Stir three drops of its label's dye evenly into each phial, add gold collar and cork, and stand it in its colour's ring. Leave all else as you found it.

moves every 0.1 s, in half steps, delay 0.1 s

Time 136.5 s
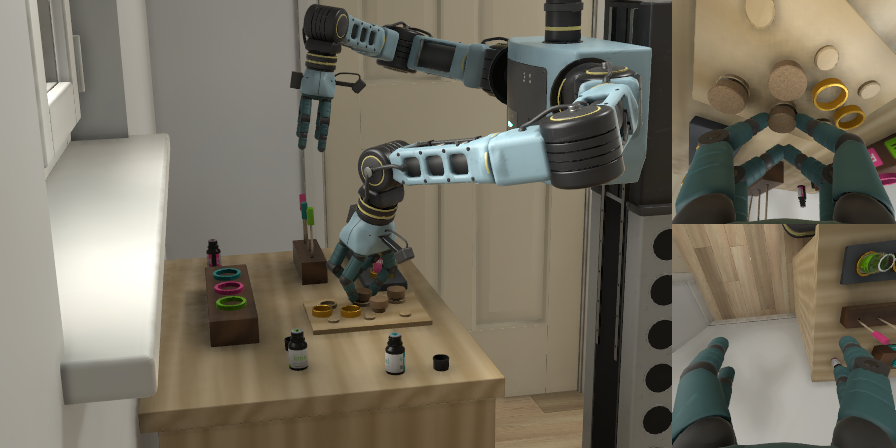C515 R486580708483599499506500400111t519434631i519566631m481566631r481434631e535545771 L504622606476593529422500438022t518517630i519479631m481495626r481505626e576557543

L503460508498500498500
L509440533493500495500
L516432563489502489500
L526432596482502486500e418464544
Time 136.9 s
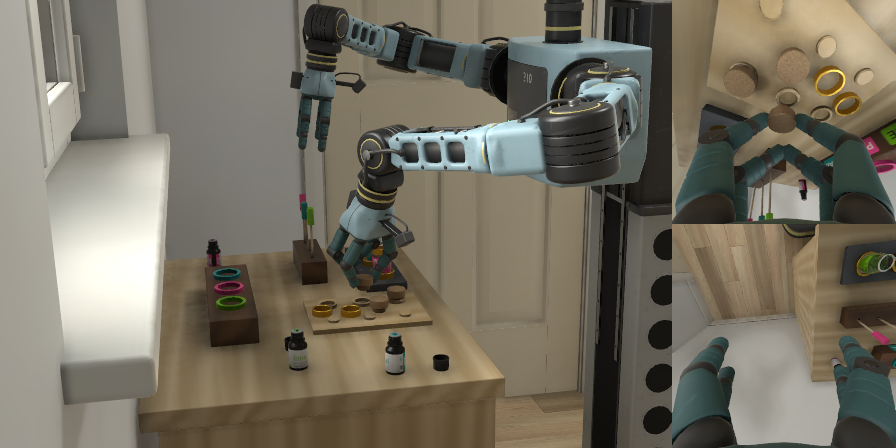C515 R486580708483599499506500400111t519434631i519566631m481566631r481434631e535545771 L505614611479594526422500438022t518517630i519479631m481495626r481505626e572554544

L530436616478502482500e396456565
L530442616478500484500
L529450606482500486500
L524460582489500489500
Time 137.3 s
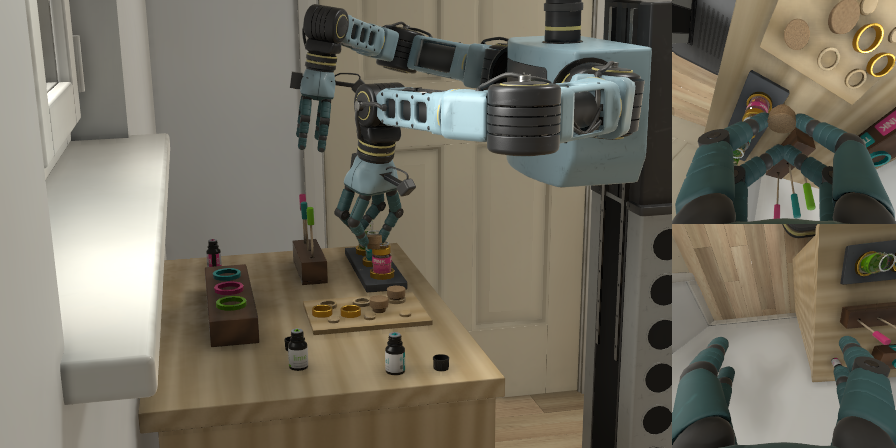C515 R486580708483599499506500400111t519434631i519566631m481566631r481434631e535545771 L510604630488598514422500438022t518517630i519479631m481495626r481505626e556547556

L518472559493500493500
L511484533
hold
hold
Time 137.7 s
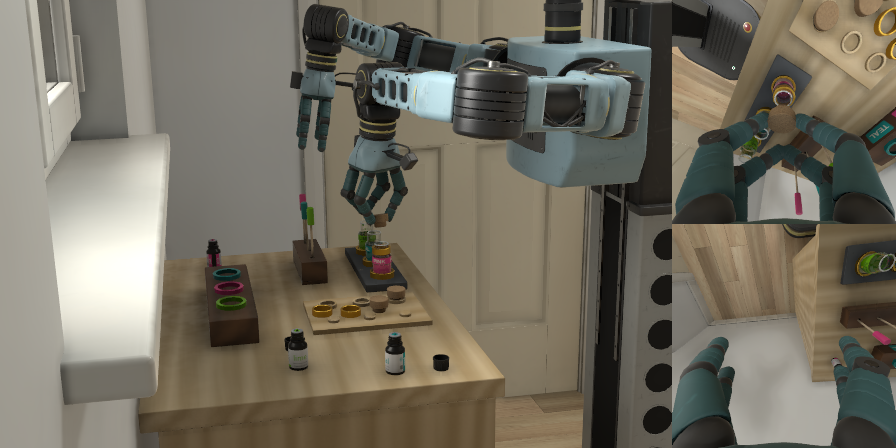C515 R486580708483599499506500400111t519434631i519566631m481566631r481434631e535545771 L512600638492599511422500438022t518517630i519479631m481495626r481505626e550545562

hold
L503516494t500472486i500545470
L503532492502500500500
L503538492
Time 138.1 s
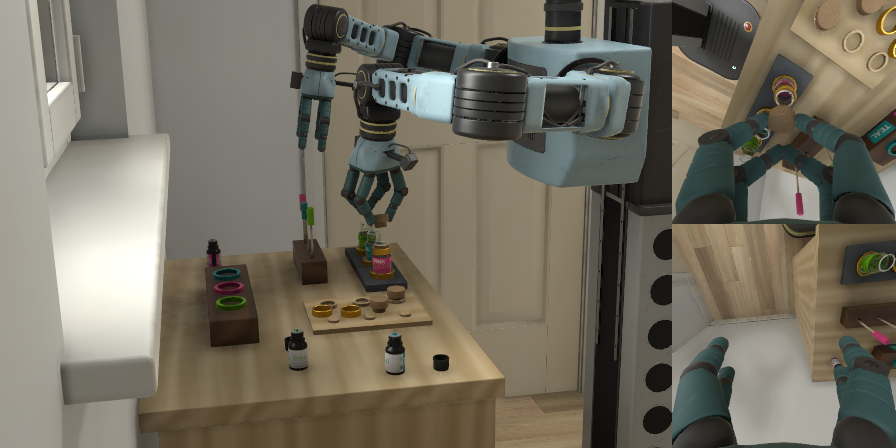C515 R486580708483599499506500400111t519434631i519566631m481566631r481434631e535545771 L512602637492599512422501438022t518517630i519479631m481495626r481505626e550546562

L503532494
L502520498502500500500
L498512502502500502500
L498504502507500505500
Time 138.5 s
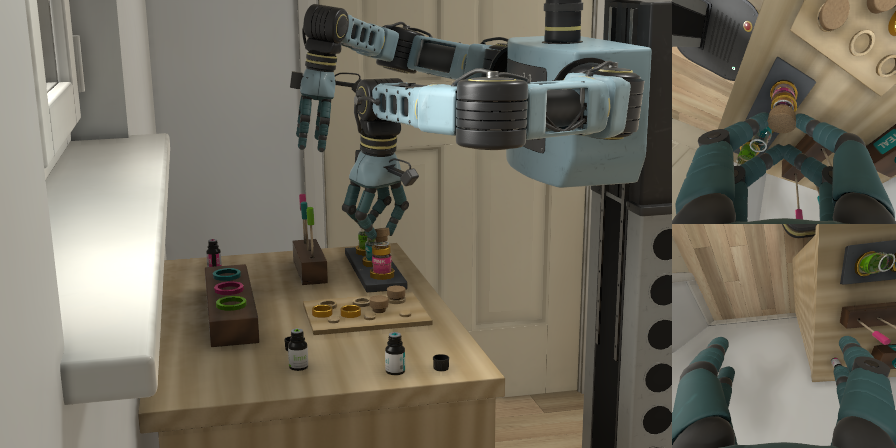C515 R486580708483599499506500400111t519434631i519566631m481566631r481434631e535545771 L512607636492599513422502438022t518517630i519479631m481495626r481505626e550548561

L500502500509500507500
L504500498511500509500
L506500495513500511500
L508500495515500511500
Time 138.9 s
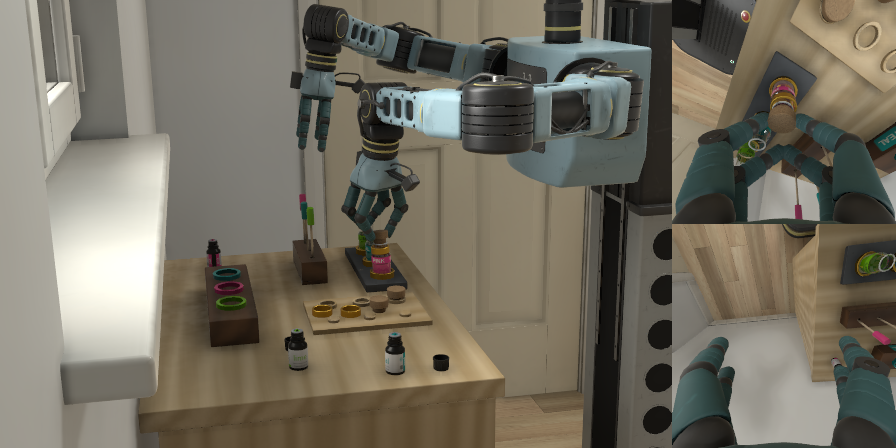C515 R486580708483599499506500400111t519434631i519566631m481566631r481434631e535545771 L512607637487597518422501438022t518517630i519479631m481495626r481505626e553550558

L507502493515500513500
L507502493515500513500
L507504493518500514500
Le528506477
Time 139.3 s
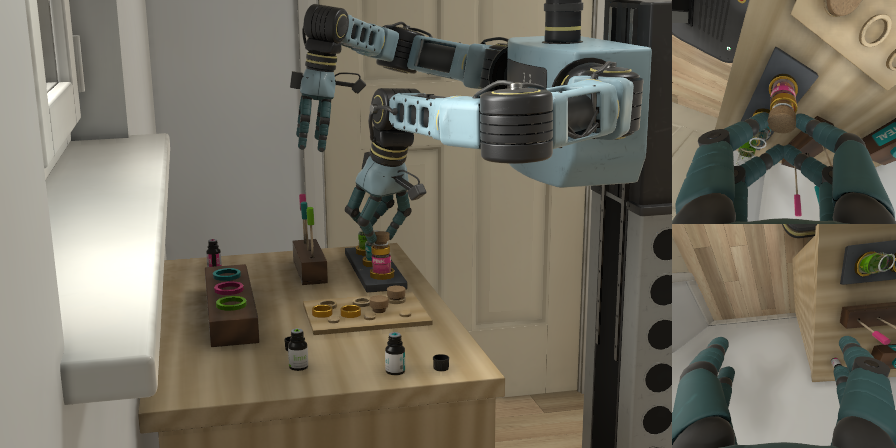C515 R486580708483599499506500400111t519434631i519566631m481566631r481434631e535545771 L513607636481595526421501438022t518517630i519479631m481495626r481505626e557551554

hold
hold
L502498500
hold
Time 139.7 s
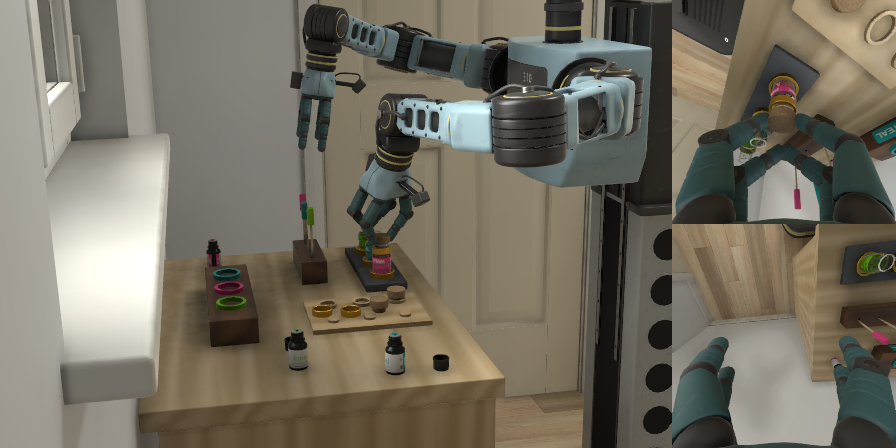C515 R486580708483599499506500400111t519434631i519566631m481566631r481434631e535545771 L513608636478593530421501438022t518517630i519479631m481495626r481505626e561552551

hold
Lt500485494i500526488m500515491r500485491
Lt500499500i500499500m500499500r500499500
Lt500502500i500498500m500498500r500502500
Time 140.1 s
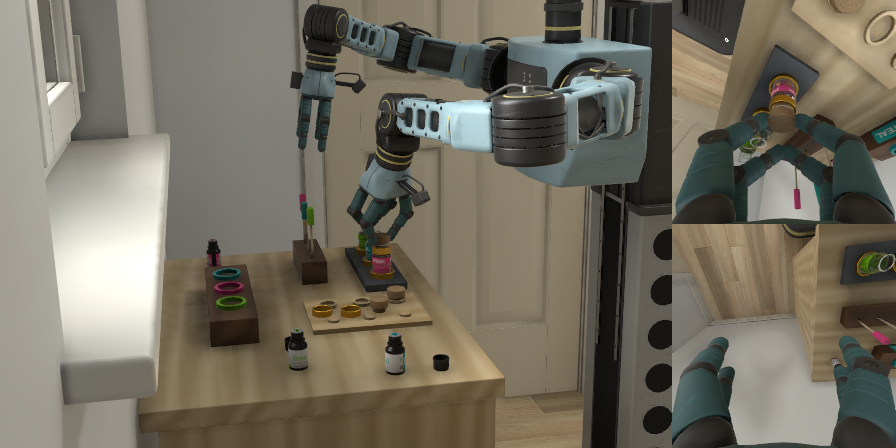C515 R486580708483599499506500400111t519434631i519566631m481566631r481434631e535545771 L513608635478593530421501438023t518517630i519479631m481495626r481505626e561552551

Lt500504500i500496500m500496500r500504500
Lt500510500i500492500m500487502r500515502
Lt500512501i500491500m500484504r500517504
Lt500507501i500496500m500484504r500517504
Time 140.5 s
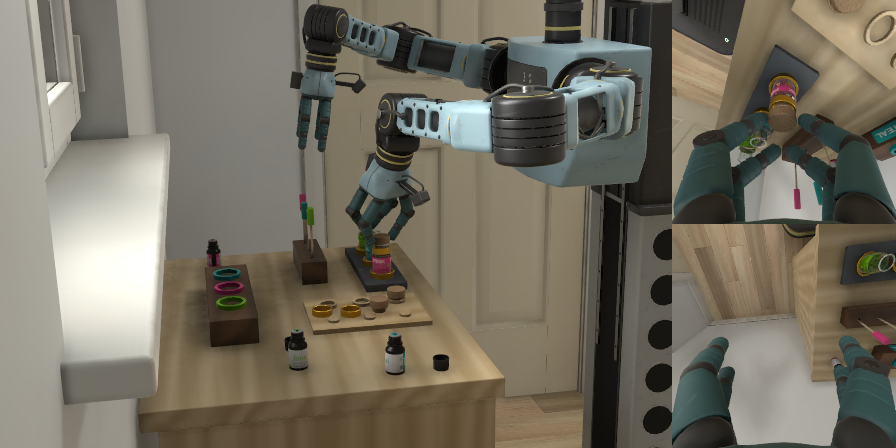C515 R486580708483599499506500400111t519434631i519566631m481566631r481434631e535545771 L513608635478593530422501438040t518526630i519471631m481484628r481516628e561552551

Lm500489503r500511503
Li500502500m500493501r500507501
Lm500496501r500504501
Li500501500
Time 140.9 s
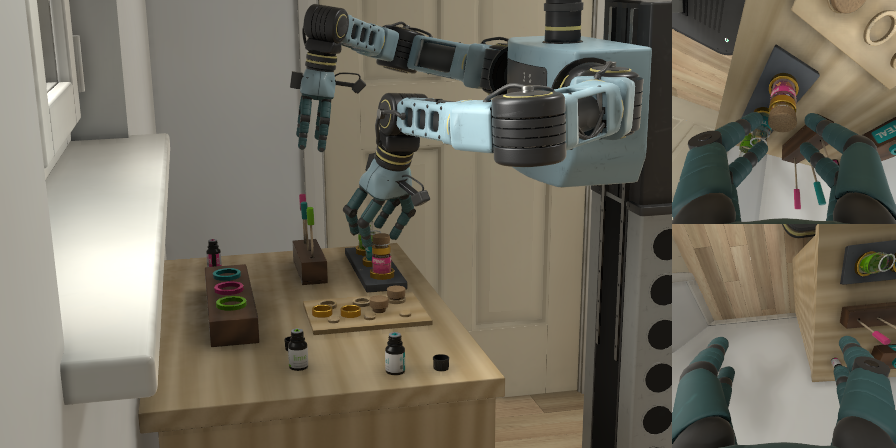C515 R486580708483599499506500400111t519434631i519566631m481566631r481434631e535545771 L513608635478593530422501438043t518529631i519470631m481473631r481527631e561552551

Lm500498500r500502500
Lm500499500r500501500
hold
L502490500
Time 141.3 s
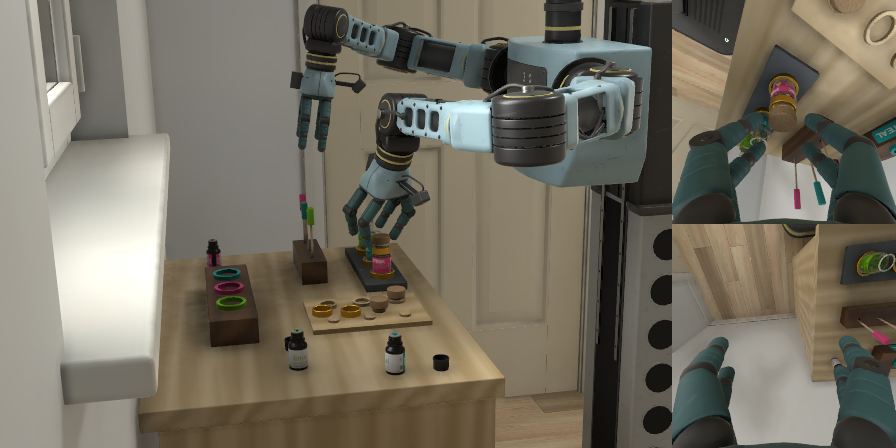C515 R486580708483599499506500400111t519434631i519566631m481566631r481434631e535545771 L513608635478593530422501438043t518529631i519471631m481471631r481529631e561552551

L504476500500500502500
L497468494
L484472485
L474484479
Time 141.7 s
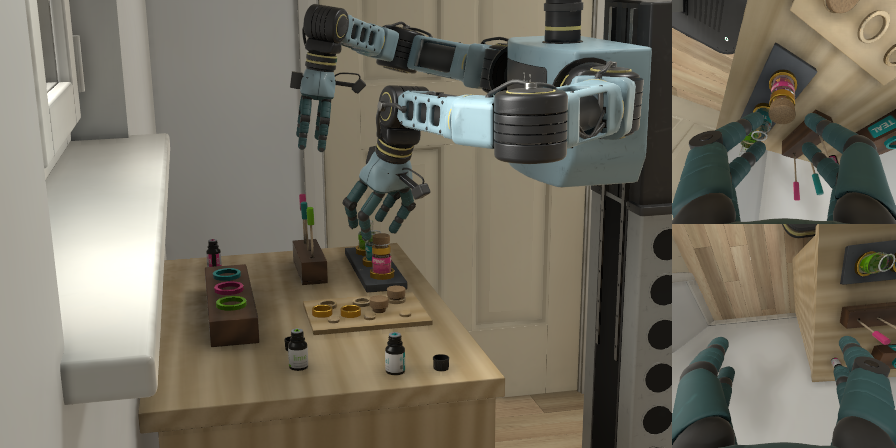C515 R486580708483599499506500400111t519434631i519566631m481566631r481434631e535545771 L512604635477593530421501438043t518529631i519471631m481471631r481529631e561550551

L472498477
L478512482
L489520491
L496522498498500502500
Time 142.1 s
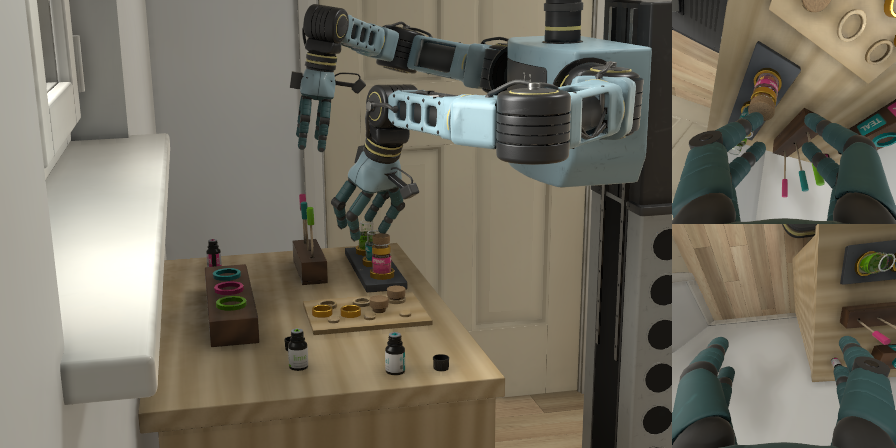C515 R486580708483599499506500400111t519434631i519566631m481566631r481434631e535545771 L508604631478593530421501438043t518529631i519470631m481471631r481529631e562551551

L498526500
L498528500
Li500502501
Li500502502
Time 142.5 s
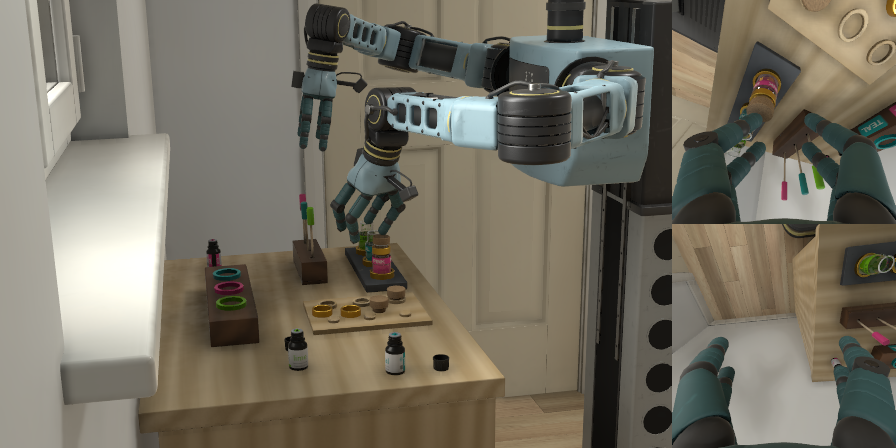C515 R486580708483598499506500400111t519434631i519566631m481566631r481434631e535545771 L508605632478593530421502438043t518529631i519470629m481471631r481529631e562551551

Li500502503
Li500502504
hold
L498520498i500502504
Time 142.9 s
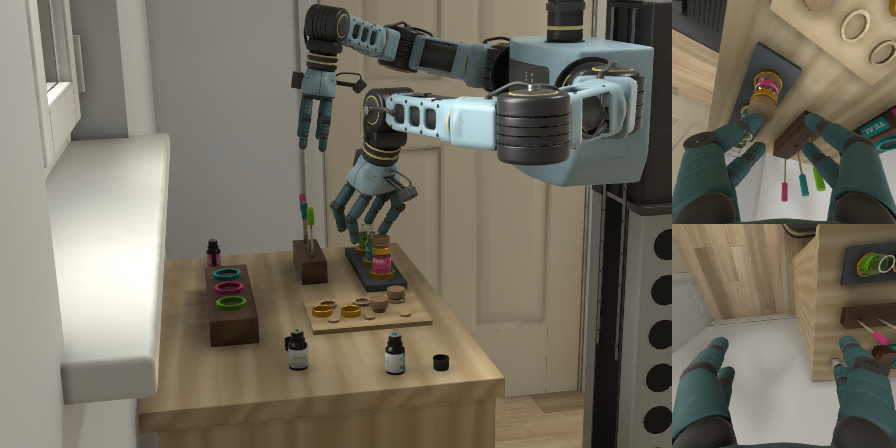C515 R486580708483599499506500400111t519434631i519566631m481566631r481434631e535545771 L508605632479593531421503438042t518529631i519471629m481471631r481529631e561552551

L498506496i500502504
L499490494499496506500i500501504
L501472494499484506500e508480495
L508458497499470506500i500502502
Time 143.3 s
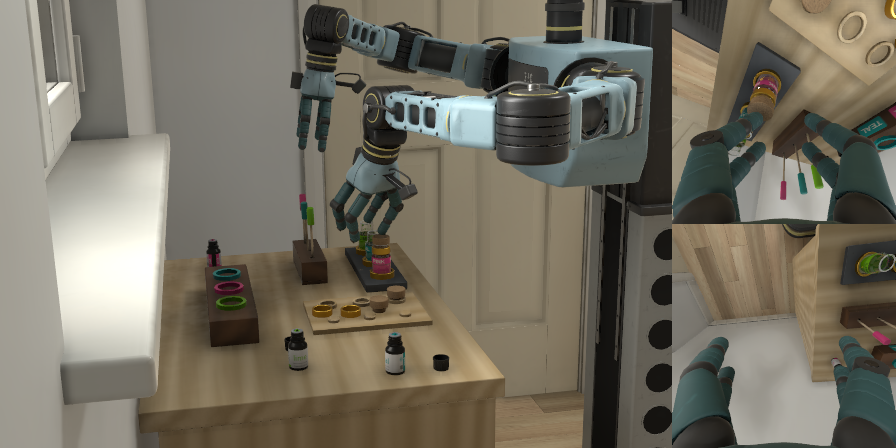C515 R485581708483599499506500400111t519434631i519566631m481566631r481434631e535545771 L508603631478593530423502436042t518529631i519471633m481471631r481529631e562551551

L519460508498460504500i500501500
L528478515498456502500i500500498
L526504518500456502500i500499498
L519524514500456500500i500499498
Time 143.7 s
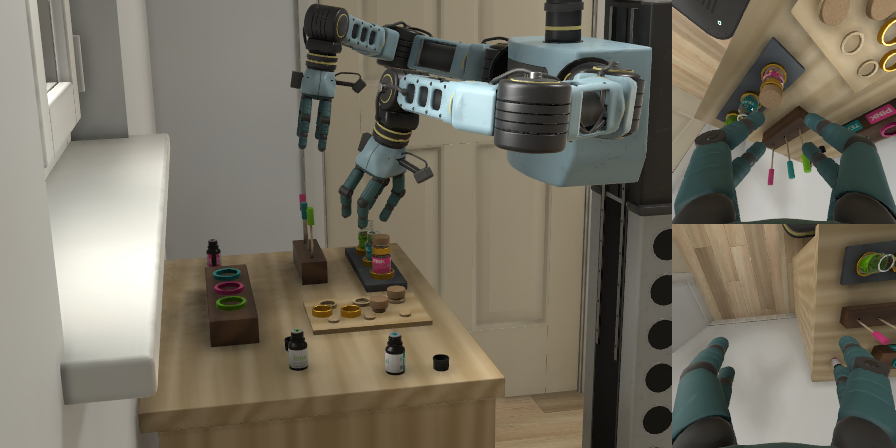C515 R486580708483599499506500400111t519434631i519566631m481566631r481434631e535545771 L511598632471593523439500421041t518529631i519472633m481471631r481529631e562547551

L513534511500460500500
L509538507500466500500
L506536503500476500500
L504532502500484500500
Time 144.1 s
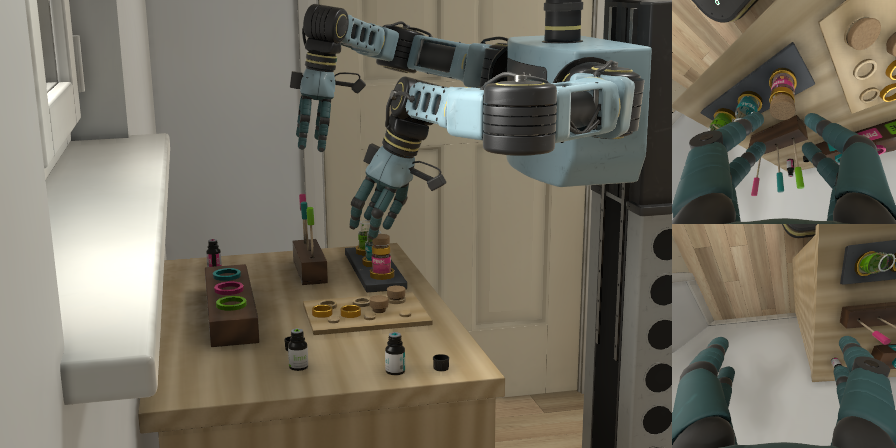C515 R486580708483599499506500400111t519434631i519566631m481566631r481434631e535545771 L512605634466593515460500408042t518529631i519471631m481471631r481529631e558549554

L504522500
hold
hold
hold
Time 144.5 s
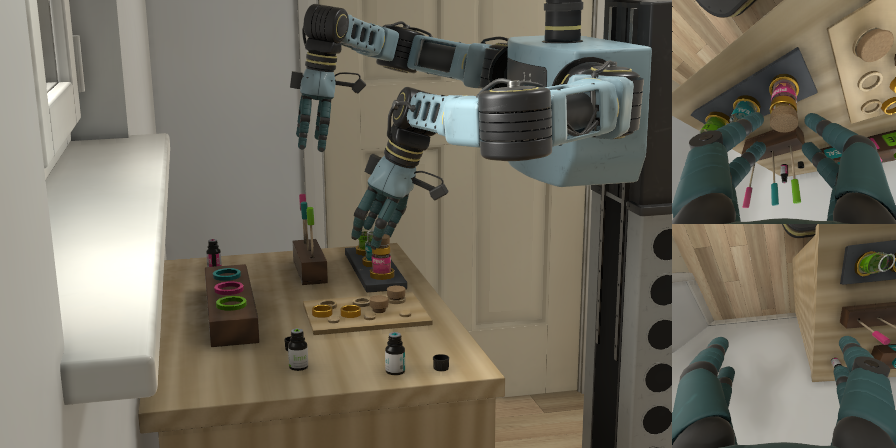C515 R486580708483599499506500400111t519434631i519566631m481566631r481434631e535545771 L513608634465593514463500407042t518529631i519471631m481471631r481529631e557550554

Lt500494500i500506500m500506500r500494500
Lt500497500i500503500m500503500r500497500
Lt500490497i500515496m500515496r500485496
Lt500495500i500505500m500505500r500495500
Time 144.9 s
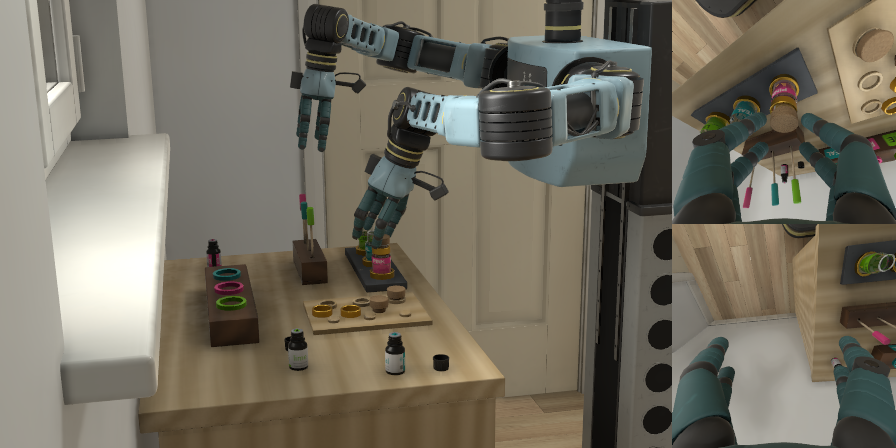C515 R486580708483599499506500400111t519434631i519566631m481566631r481434631e535545771 L513608634465593514463500407035t518525631i519474631m481475631r481525631e557550554

Li500504501m500504501r500496501
Lt500503501i500497501m500501502r500499502
Lt500496499i500507498m500506499r500494499
Lt500487495i500520492m500519492r500481492
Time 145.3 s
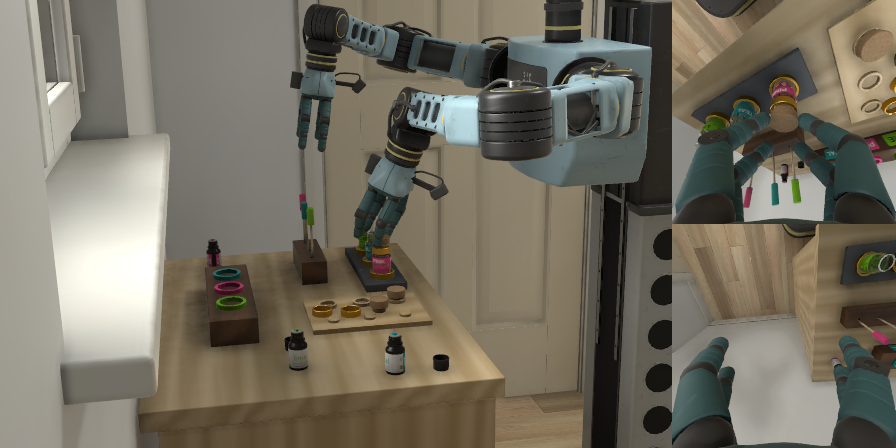C515 R486580708483599499506500400111t519434631i519566631m481566631r481434631e535545771 L513608634465593514463500407029t518523631i519478631m481481631r481519631e557550554

Lt500477491i500533484m500530484r500469484
Lt500477490i500533483m500527484r500473484
Li500534483m500519489r500481489
hold
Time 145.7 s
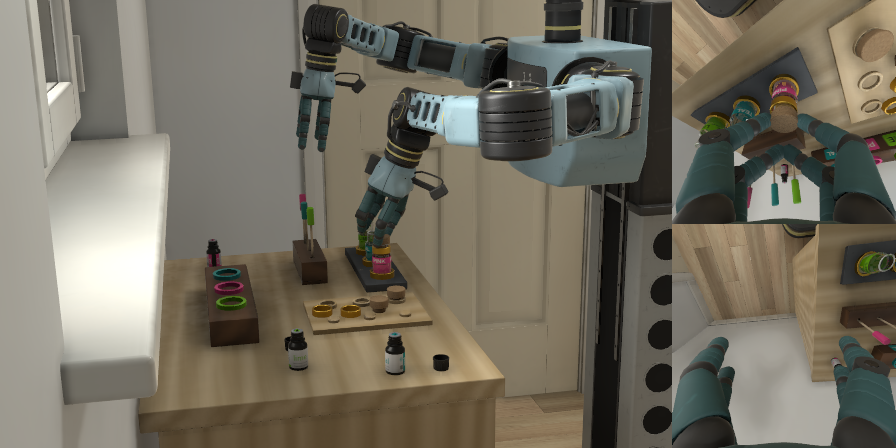C515 R486580708483599499506500400111t519434631i519566631m481566631r481434631e535545771 L513608634465593514463500407022t518519630i519481630m481495626r481505626e557551554

Li500534482
hold
hold
L502480500
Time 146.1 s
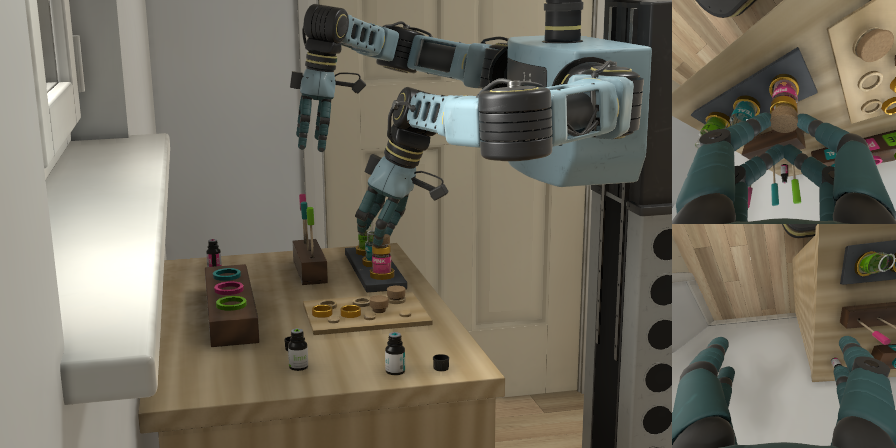C515 R486580708483599499506500400111t519434631i519566631m481566631r481434631e535545771 L513608634465593514463500407022t518519630i519481630m481495626r481505626e557551554

L500460500
L489440493500500502500e506470497
L474436484
L442452468503498506500
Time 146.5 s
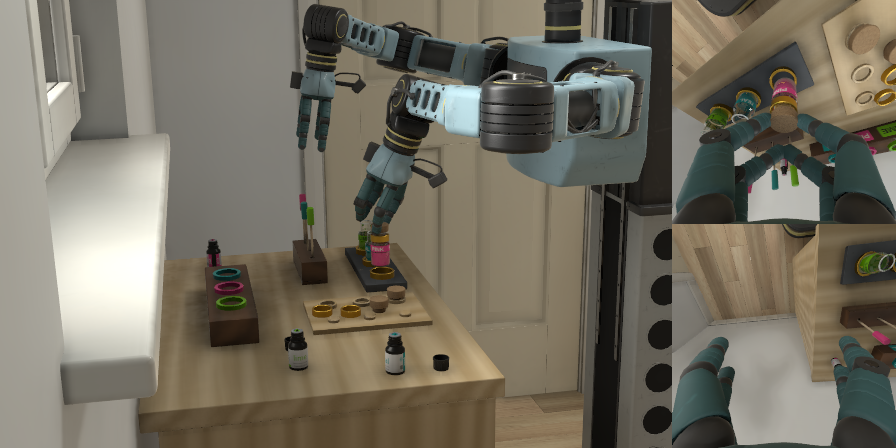C515 R486580708483599499506500400111t519434631i519566631m481566631r481434631e535545771 L511600633465592514463500407022t518519630i519481630m481495626r481505626e558547554

L415474450503498508500
L391492436505498510500
L378498430503500512500
L374500428503500512500e498510500
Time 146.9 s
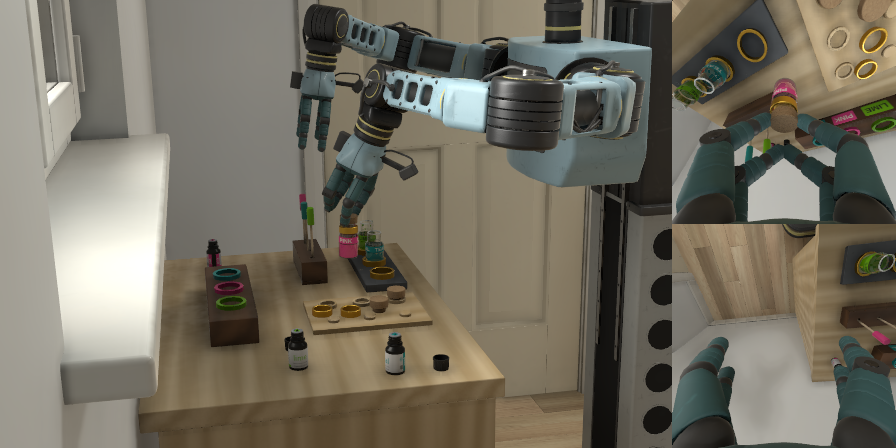C515 R486580708483599499506500400111t519434631i519566631m481566631r481434631e535545771 L496597625462591516463501407022t518519630i519481630m481495626r481505626e559547553

L372502426503500514500e491506507
L372502426503500514500
L374500428503498514500
L383500433503498512500
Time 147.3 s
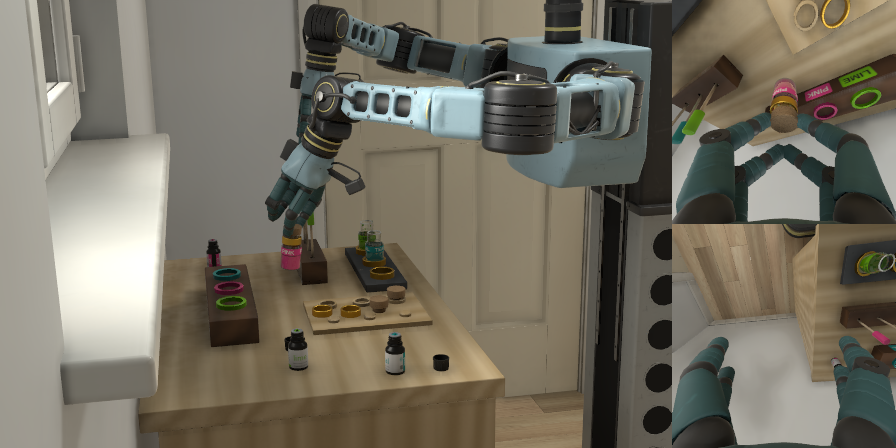C515 R486580708483599499506500400111t519434631i519566631m481566631r481434631e535545771 L471597611455588519463501407022t518519630i519481630m481495626r481505626e557549555

L396500440503498512500
L421502454
L442500466
L468500481
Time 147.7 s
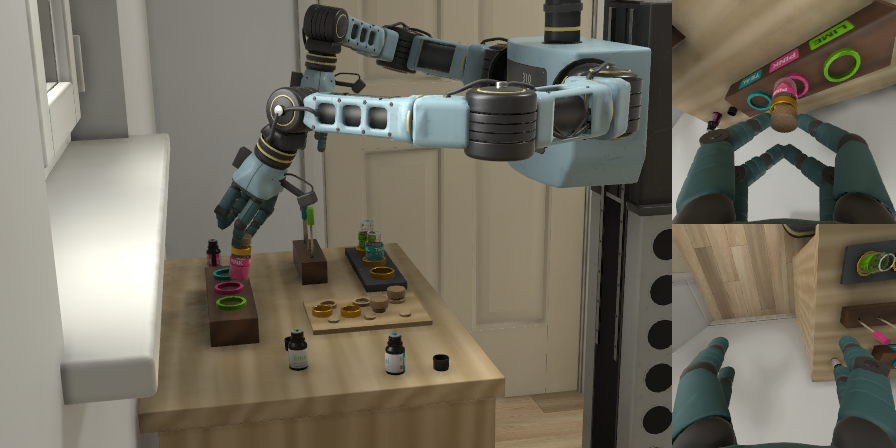C515 R486580708483599499506500400111t519434631i519566631m481566631r481434631e535545771 L456597603452585520463501407022t518519630i519481630m481495626r481505626e552551559

hold
hold
hold
L502498500500500502500
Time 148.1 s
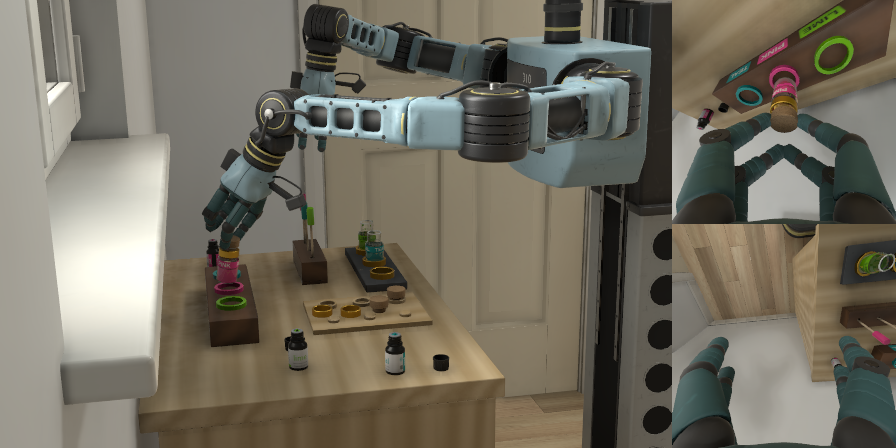C515 R486580708483599499506500400111t519434631i519566631m481566631r481434631e535545771 L454597602451585520464500407022t518519630i519481630m481495626r481505626e551552560

hold
hold
L504510500502500500500
L504518500
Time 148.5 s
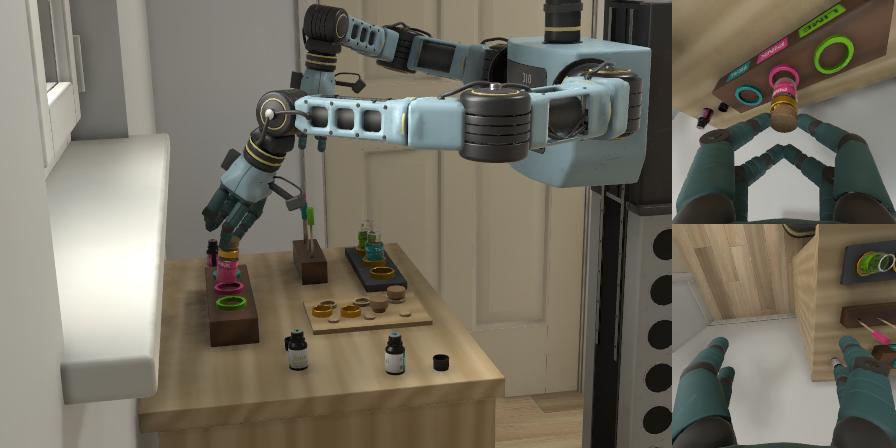C515 R486580708483599499506500400111t519434631i519566631m481566631r481434631e535545771 L454597602450585520464500407022t518519630i519481630m481495626r481505626e551552560

L506520499504502500500
L508514497502502498500
L506506499500500496500
L502502500497500492500
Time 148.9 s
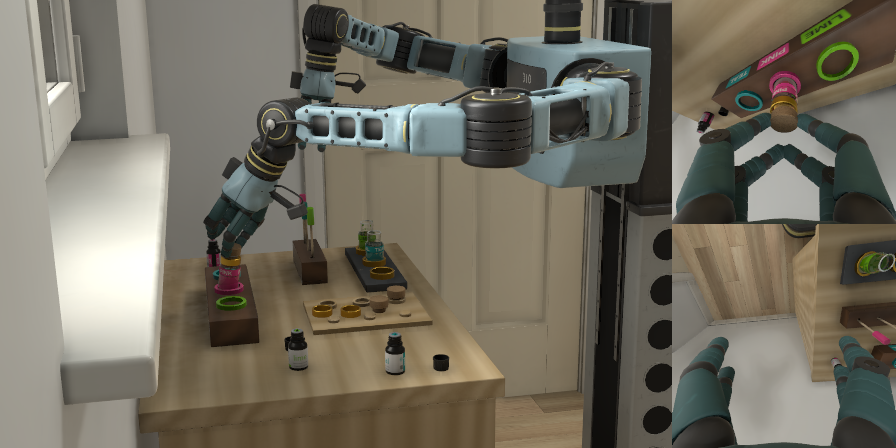C515 R486580708483599499506500400111t519434631i519566631m481566631r481434631e535545771 L454600601452585521463502407022t518519630i519481630m481495626r481505626e552553559

L496502502495500488500
L492502505495500486500
L490502505495500486500
L490502505495500486500
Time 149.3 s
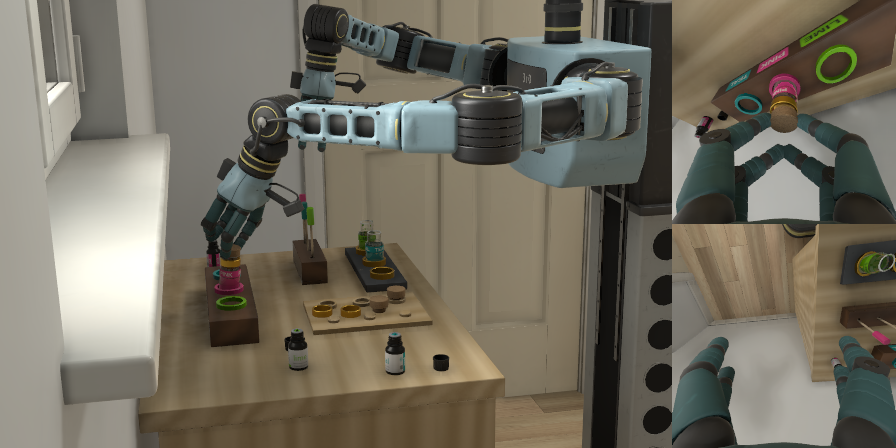C515 R486580708483599499506500400111t519434631i519566631m481566631r481434631e535545771 L453601602457588519463502407022t518519630i519481630m481495626r481505626e549553562

L490504505493500487500
L490504505493500487500
hold
L498502502
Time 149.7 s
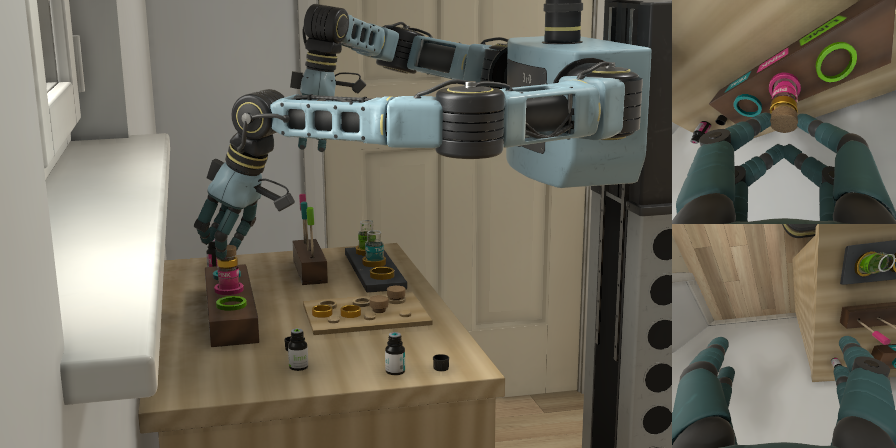C515 R486580708483599499506500400111t519434631i519566631m481566631r481434631e535545771 L451602603465592516463502407022t518519630i519481630m481495626r481505626e544552570

hold
hold
Lt500484494i500527487m500514492r500486492
Lt500494499i500510497m500505498r500495498
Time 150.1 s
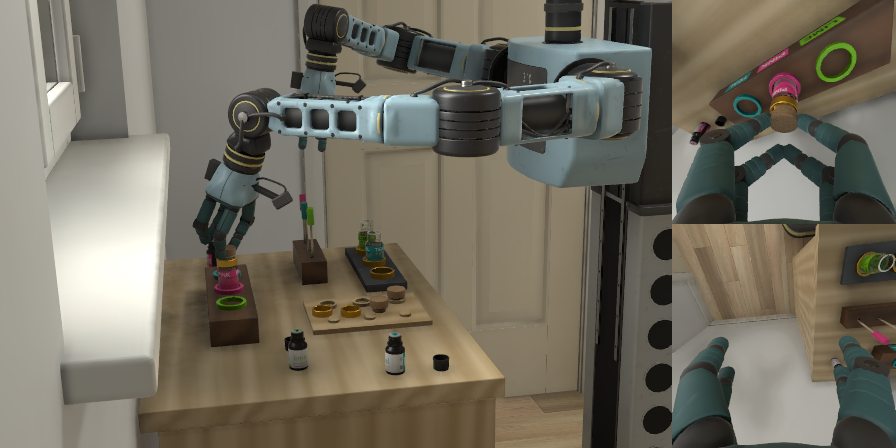C515 R486580708483599499506500400111t519434631i519566631m481566631r481434631e535545771 L451602603466593515463502407022t518519630i519481630m481495626r481505626e543552570

Lt500501500i500499500m500499500r500501500
Lt500503500i500497500m500497500r500503500
Lt500505500i500495500m500495500r500505500
Lt500506500i500494500m500487502r500513502
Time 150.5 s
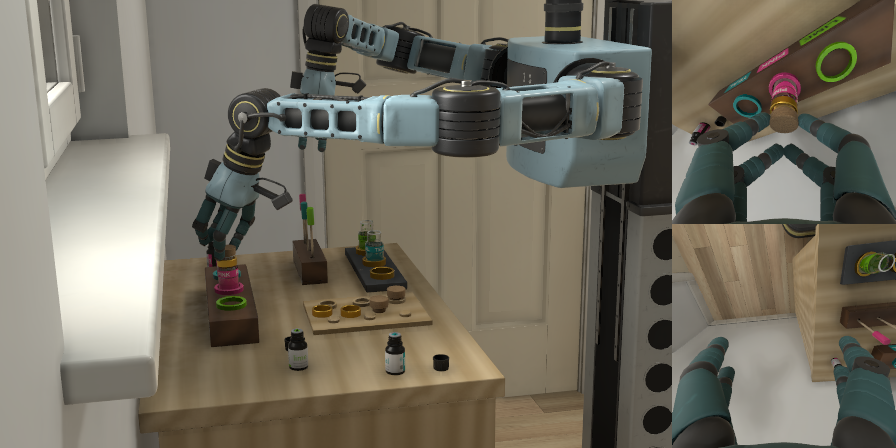C515 R486580708483599499506500400111t519434631i519566631m481566631r481434631e535545771 L451602603466593515463502407028t518522630i519478631m481492627r481508627e543552570

Lt500505501i500496501m500486504r500514504
Lt500501501m500487504r500513504
Lm500491502r500509502
Lm500495501r500505501
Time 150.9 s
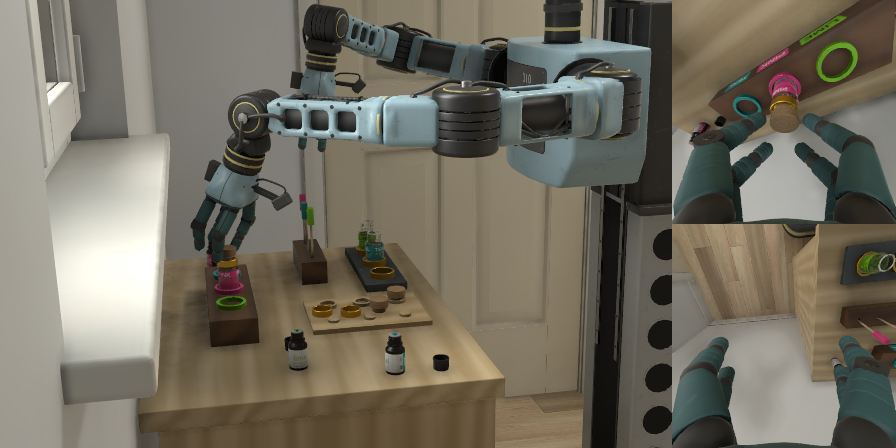C515 R486580708483599499506500400111t519434631i519566631m481566631r481434631e535545771 L451602603465593515463502407037t518526631i519474631m481477630r481522631e543552570

L502498500i500501500
hold
L502494500m500499500r500501500
L504480500500496498500
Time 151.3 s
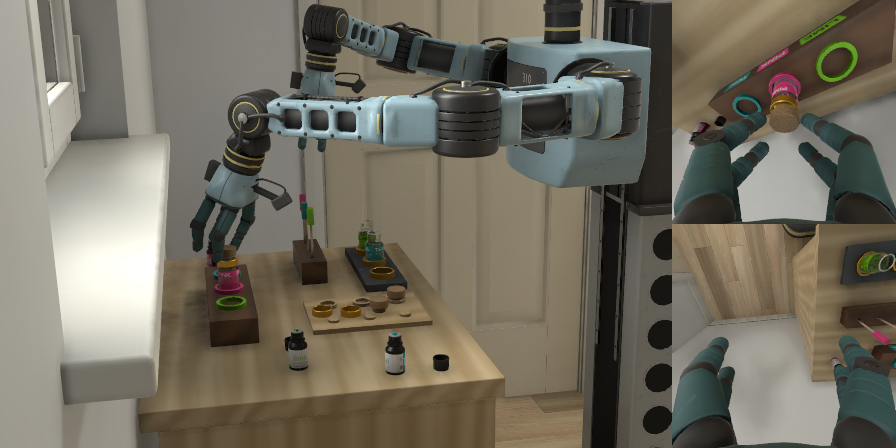C515 R486580708483599499506500400111t519434631i519566631m481566631r481434631e535545771 L451602603465593515463502407036t518526631i519474632m481475631r481525631e543552570

L508464499500492498500e496480504
L523458494499480494500e505470493
L543466486497466492500
L564486478497448486500
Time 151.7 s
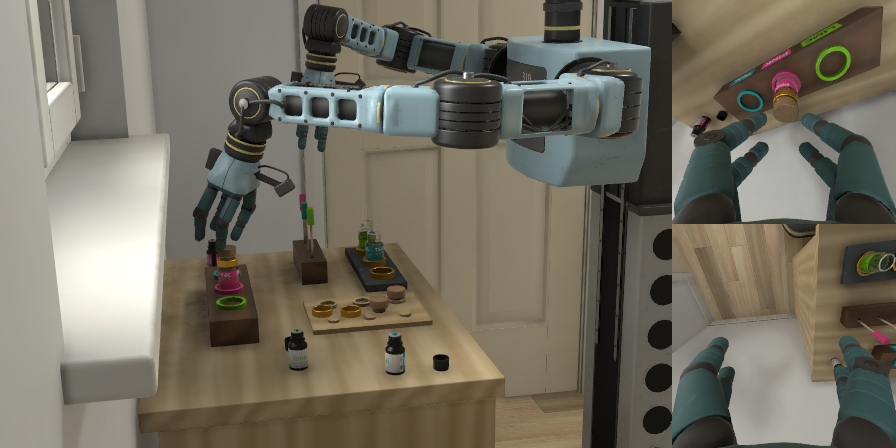C515 R486580708483599499506500400111t519434631i519566631m481566631r481434631e535545771 L454596602467594511473502404036t518526631i519474632m481475631r481525631e545547569

L576506474496436482500
L580520474498428480500
L578528474500424480500
L574534475504422478500
